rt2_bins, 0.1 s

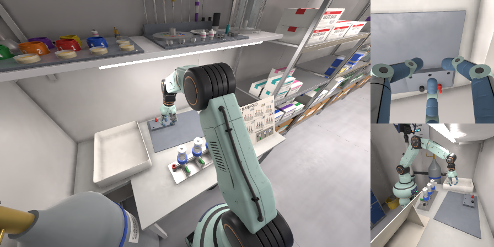R 599 -7 182, 9 12 -99, 61 78 15, 33, tips 0 -24 146, 21 13 146, -21 12 146. Base. Camera 40 170 724, 63 -35 -69, -48 -87 0

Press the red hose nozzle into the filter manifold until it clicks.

0 147 134 121 128 128 136 196 128 128 128 128 128 128 128 128 128 128 128 128
